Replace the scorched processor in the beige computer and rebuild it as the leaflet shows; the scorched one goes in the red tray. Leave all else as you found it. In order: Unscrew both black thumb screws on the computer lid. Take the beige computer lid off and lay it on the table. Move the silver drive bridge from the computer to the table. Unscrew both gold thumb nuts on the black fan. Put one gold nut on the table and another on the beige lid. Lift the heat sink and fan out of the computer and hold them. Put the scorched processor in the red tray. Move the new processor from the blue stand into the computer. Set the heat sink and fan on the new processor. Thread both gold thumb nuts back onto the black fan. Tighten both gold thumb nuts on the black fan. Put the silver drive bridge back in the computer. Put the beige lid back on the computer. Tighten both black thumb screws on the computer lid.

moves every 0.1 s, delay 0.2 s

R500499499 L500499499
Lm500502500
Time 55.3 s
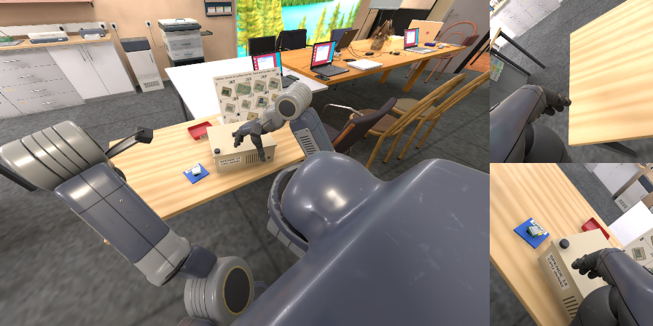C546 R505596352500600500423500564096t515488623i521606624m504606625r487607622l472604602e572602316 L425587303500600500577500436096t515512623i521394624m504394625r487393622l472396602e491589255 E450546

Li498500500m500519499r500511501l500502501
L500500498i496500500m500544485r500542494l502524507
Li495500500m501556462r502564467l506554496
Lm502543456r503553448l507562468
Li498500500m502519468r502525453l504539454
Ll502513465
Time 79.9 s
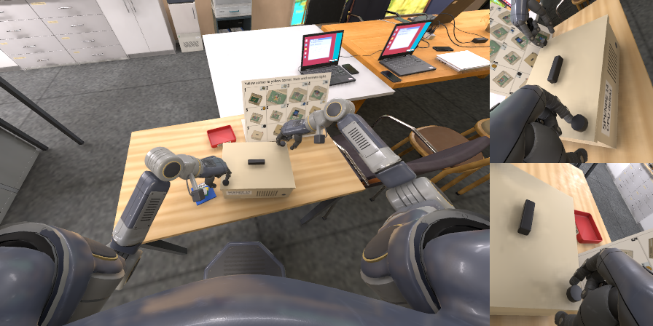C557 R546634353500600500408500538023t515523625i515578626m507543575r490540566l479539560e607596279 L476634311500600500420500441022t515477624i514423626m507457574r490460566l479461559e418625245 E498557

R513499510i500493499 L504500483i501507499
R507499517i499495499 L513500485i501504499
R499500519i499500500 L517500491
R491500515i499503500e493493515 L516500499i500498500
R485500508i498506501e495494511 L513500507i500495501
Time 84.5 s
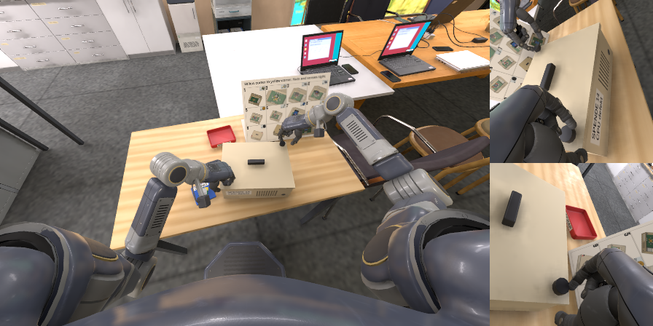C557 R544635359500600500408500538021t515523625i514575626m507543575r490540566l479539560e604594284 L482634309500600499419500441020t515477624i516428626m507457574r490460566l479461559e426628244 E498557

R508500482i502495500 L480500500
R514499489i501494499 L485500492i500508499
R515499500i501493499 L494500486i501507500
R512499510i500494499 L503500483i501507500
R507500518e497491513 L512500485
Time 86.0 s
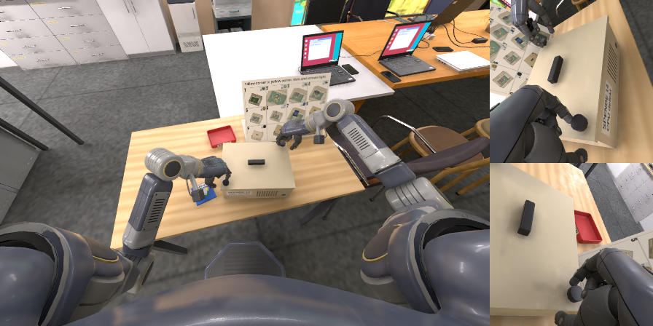C557 R546635353500600500408500538022t515523625i514577626m507543575r490540566l479539560e607596279 L476635311500600500420500441022t515477624i514424626m507457574r490460566l479461559e427629243 E498557

R514499510i501493499 L504500483i501507499
R508500518i499494499 L513500486i501503500
R500500521 L516500491
R490500516i498503501 L516501499
R483500509i499506501 L514501507i500495501
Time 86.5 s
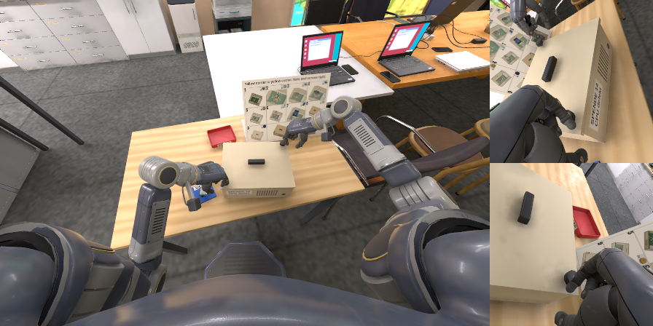C557 R549634359500600500408500538016t515523625i516563624m507543575r490540566l479539560e605594282 L479634305500600500420500441016t515477624i516435625m507457574r490460566l479461559e437631236 E498557

R478500499i499508501 L508500515i499495501
R478500491i500506500 L503500519i499495501
R486499492i500503500 L501499513i499496500
Ri500501500 L500499504i500499500
Ri500499500
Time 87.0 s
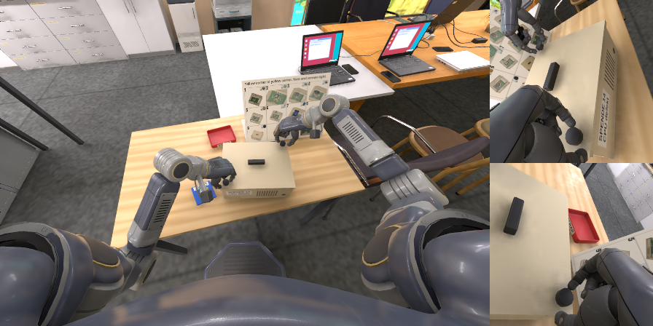C557 R542635359500600500408500538020t515523625i515571625m507543575r490540566l479539560e603594285 L484635312500600499419499441019t515477624i515429626m507457574r490460566l479461559e427628247 E498557

Li500501500
hold
R499500499
R502500498e503497499 L497500497
R507499495 L493499493
R509498490 L488499494
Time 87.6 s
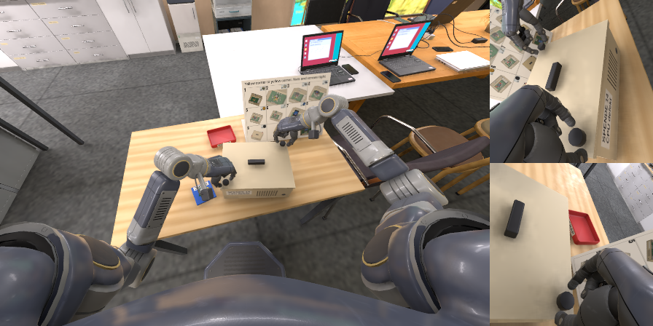C557 R541635359500600500408500538019t515523625i515571625m507543575r490540566l479539560e604594285 L483635312500600500420500441019t515477624i515429626m507457574r490460566l479461559e427628247 E498557

R506499483 L484499500
R507500483 L482500501i500506499
R512500488i500494500 L482500496i501510499
R514499496i500496500 L489500488i501511498
R513499505i500497500 L499500483i502510499
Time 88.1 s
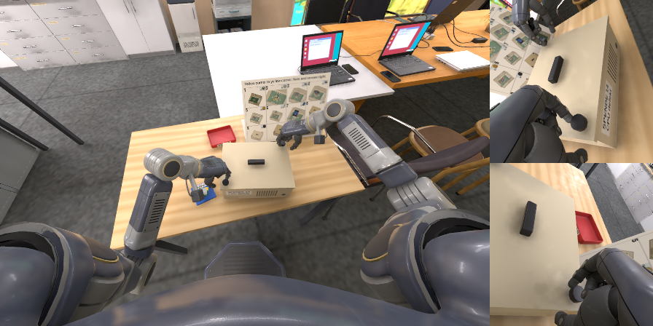C557 R546634352500600500407500538020t515523625i515572625m507543574r490540566l479539560e607596278 L476634311500600500420500440022t515477624i514423626m507457574r490460566l479461559e429629242 E498557

R509499513i500499500 L508500484e523505486
R502499518i500501500 L514500488i500501500e518503491
R494500517 L515500495i499497500
R486500512i499505500 L514500503i499495501
R482500502 L508501509i499494501
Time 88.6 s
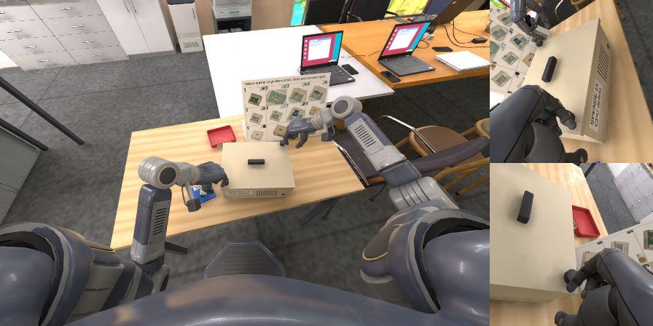C557 R550634359500600500408500538017t515523625i516566625m507543574r490540566l479539560e605593283 L478634305500600500420500441016t515477624i516435624m507457574r490460566l479461559e438631237 E498557

R484500491i500506501 L499500513i499493501
R490499483e505502492 L490499514i499494501
R498499479i501499500 L483500512i499499500
R505500481i501496500 L482500504i500505500
R512500486i500494499 L483500495i500507499
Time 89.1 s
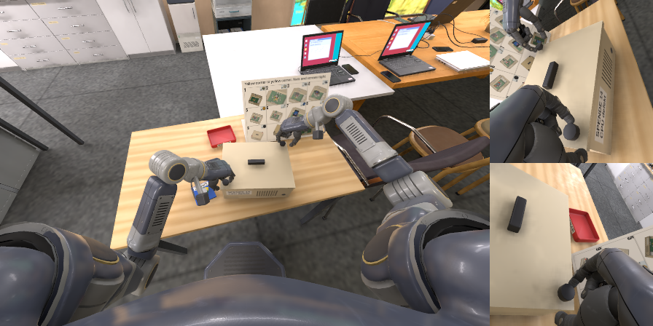C557 R544634355500600500407500538022t515523625i515576626m507543575r490540566l479539560e606594281 L479634311500600500419500441023t515477624i514422626m507457574r490460566l479461559e427629244 E498557

R515499495 L490500488i501508499
R513499505i500496500 L499500484
R508500514i500499500 L508500485i501503500
R502500518 L514500489
R494500516i499504500 L516500495
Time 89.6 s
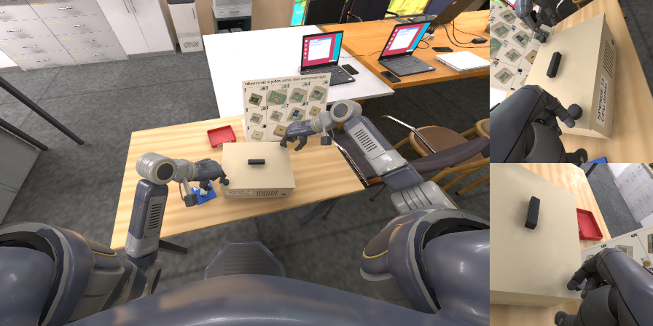C557 R550634354500600500408500538018t515523625i516568625m507543574r490540566l479539560e607595280 L475634307500600500420500440018t515477624i515432625m507457574r490460566l479461559e437631237 E498557

R486500511i499506501 L515500503i500496501
R480500504i499507501e494497510 L510501511i500496501
R476500494i499506501e497499505 L505501517
R481499491 L503500516i499498500
Ri500499500
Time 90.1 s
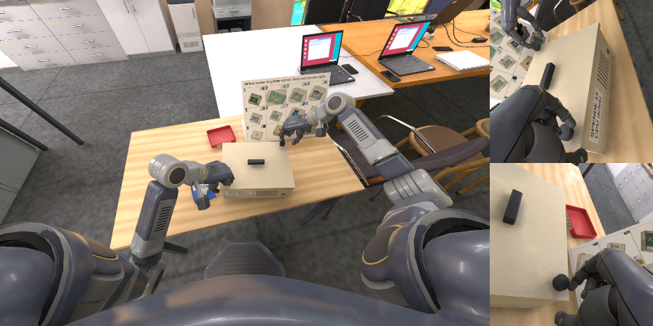C557 R545634360500600500408500538020t515523625i515572625m507543575r490540566l479539560e604593285 L483634308500600499419499441019t515477624i516430626m507457574r490460566l479461559e429629244 E498557

hold
R500499498i501498500 L500499499
hold
L499500499i500501500
hold
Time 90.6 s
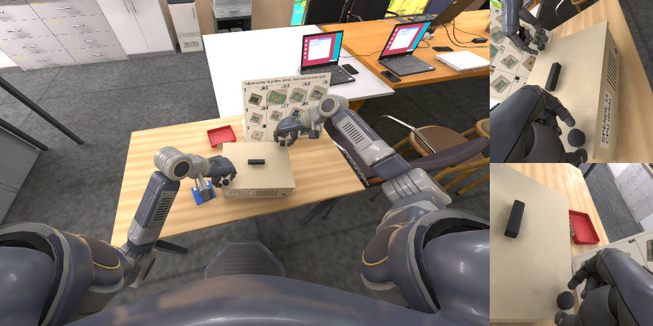C557 R541634358500600500408500538020t515523625i515571626m507543574r490540566l479539560e604593285 L483634312500600500420500441019t515477624i515429625m507457574r490460566l479461559e427628248 E498557

hold
L499500498
hold
hold
hold
R500496499500497500500 L501490500t500508500i500491500
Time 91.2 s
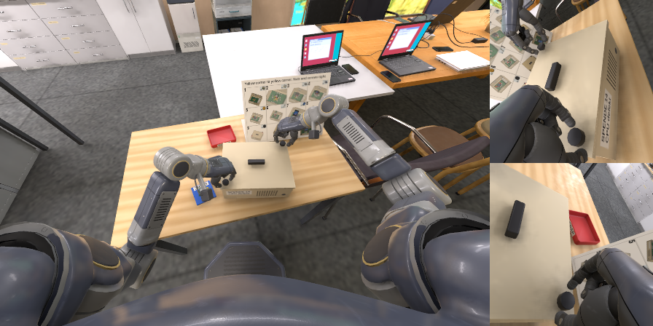C557 R541634358500600500408500538019t515523625i515571626m507543574r490540566l479539560e604593285 L483634312500600500420500441019t515477624i515430625m507457574r490460566l479461559e427628247 E498557

R500492499500492500500 L503482502500501500500t500517500i500483500
R499487500500488500500 L508484507500505500500t500524500i500476500
R498483500500487500500 L514490511500510500500
R499474500500490500500 L518495514500512500500
R500467499500494500500 L520498515500512499500
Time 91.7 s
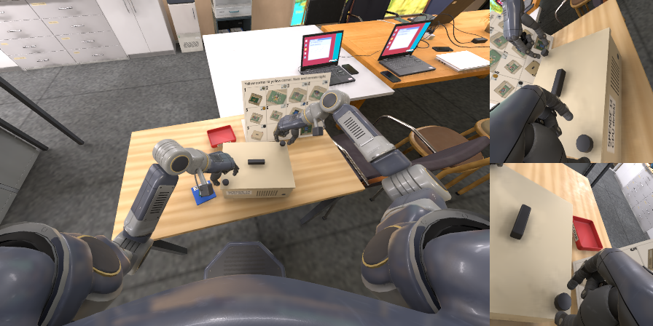C557 R541630359500600500403500525019t515523625i515571626m507543574r490540566l479539560e603590289 L486629314500600499416499445047t515496625i515410626m507457574r490460566l479461559e421623260 E498557

R500470499e502483508 L520499515501512499500
R499480498 L520499514501512499500
R500490498 L520500514500512500500
R500497499 L520500515500512500500
L520499516501512499500
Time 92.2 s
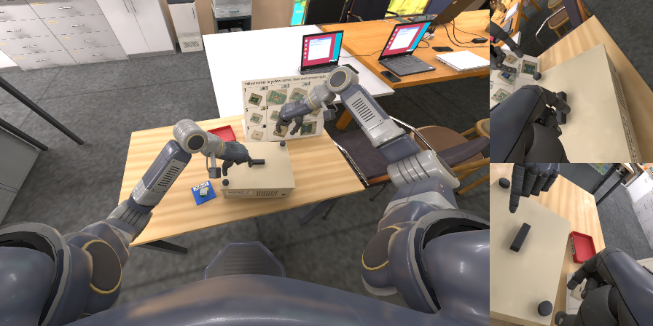C557 R541617359500600500402500518019t515523625i515571626m507543574r490540566l479539560e603583292 L497628323500600500406500466057t515502624i515405626m507457574r490460566l479461559e421615277 E498557

L520499515501512499500
L519500514500512500500
L518501514500512500500
L515506511501509499500e510489515
L510512507501506499500
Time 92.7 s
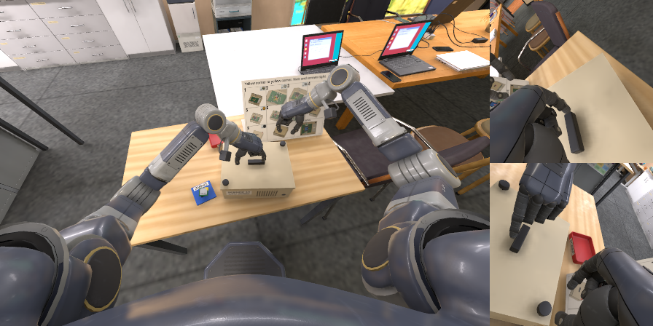C557 R541617358500600500402500518019t515523625i515571626m507543574r490540566l479539560e603583292 L508628332499600499401499490057t515502624i515405626m507457574r490460566l479461559e428607290 E498557

L504516503
L500516500
L499510498500500500500
hold
hold
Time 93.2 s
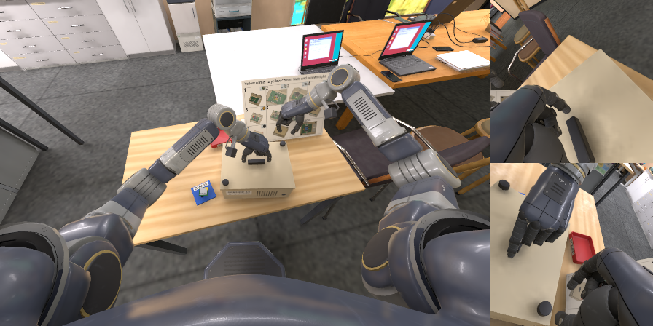C557 R541617358500600500402500518019t515523625i515571626m507543574r490540566l479539560e603583292 L512635335500600500400500497057t515502624i515405626m507457574r490460566l479461559e430607291 E498557

hold
hold
hold
L499499499
R499498499
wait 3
L499499500t500491500i500508500
L499500501t500487500i500511500
Lt500487500i500511500
